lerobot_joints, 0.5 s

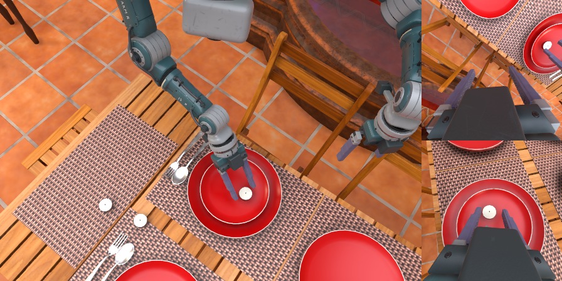R joints 22 -2 -48 58 2 -39 21, 407 36 777, 54 30 -79, 49 -87 0, 48. L joints 61 47 -60 75 69 -92 23, 397 295 941, 0 0 -100, 0 -100 0, 80. Torso joints 629. Camera 654 -75 1636, -42 4 -91, 10 100 0
{"right_j1.pos": 22.4, "right_j2.pos": -2.4, "right_j3.pos": -48.4, "right_j4.pos": 58.4, "right_j5.pos": 2.5, "right_j6.pos": -39.4, "right_j7.pos": 21.0, "right_grip.pos": 61, "left_j1.pos": 60.6, "left_j2.pos": 46.7, "left_j3.pos": -60.2, "left_j4.pos": 74.8, "left_j5.pos": 69.1, "left_j6.pos": -91.8, "left_j7.pos": 22.6, "left_grip.pos": 100, "t1.pos": 629.0}

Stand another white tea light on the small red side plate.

{"right_j1.pos": 16.9, "right_j2.pos": 12.4, "right_j3.pos": -40.7, "right_j4.pos": 76.7, "right_j5.pos": 3.4, "right_j6.pos": -47.7, "right_j7.pos": 28.4, "right_grip.pos": 68, "left_j1.pos": 60.7, "left_j2.pos": 46.8, "left_j3.pos": -60.2, "left_j4.pos": 74.9, "left_j5.pos": 69.1, "left_j6.pos": -91.9, "left_j7.pos": 22.6, "left_grip.pos": 100, "t1.pos": 628.5}
